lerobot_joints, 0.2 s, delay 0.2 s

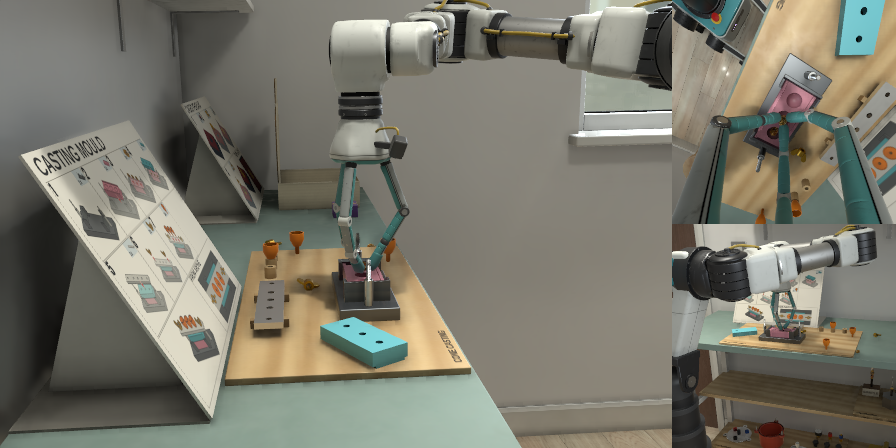R joints 104 41 -99 124 94 -84 75, 505 -97 64, 0 0 -100, 99 13 0, 9, tips 0 -12 199, 9 5 199, -9 5 199. Torso joints 283. Base. Camera 473 851 334, 7 -97 -22, -100 -7 -2
{"j1.pos": 104.2, "j2.pos": 41.1, "j3.pos": -98.9, "j4.pos": 124.1, "j5.pos": 93.5, "j6.pos": -83.7, "j7.pos": 74.6, "grip.pos": 5, "thumb_x.pos": 0.0, "thumb_y.pos": -11.6, "thumb_z.pos": 198.6, "index_x.pos": 9.3, "index_y.pos": 4.7, "index_z.pos": 198.6, "middle_x.pos": -9.1, "middle_y.pos": 5.1, "middle_z.pos": 198.8, "t1.pos": 283.1, "forward.pos": 0.0, "left.pos": 0.0, "turn_left.pos": 0.0}

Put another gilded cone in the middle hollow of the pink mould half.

{"j1.pos": 103.8, "j2.pos": 40.9, "j3.pos": -99.4, "j4.pos": 124.1, "j5.pos": 92.7, "j6.pos": -83.6, "j7.pos": 74.9, "grip.pos": 0, "thumb_x.pos": 0.0, "thumb_y.pos": -5.2, "thumb_z.pos": 196.2, "index_x.pos": 2.2, "index_y.pos": -1.0, "index_z.pos": 195.6, "middle_x.pos": -2.0, "middle_y.pos": -0.7, "middle_z.pos": 195.8, "t1.pos": 283.1, "forward.pos": 0.0, "left.pos": 0.0, "turn_left.pos": 0.0}
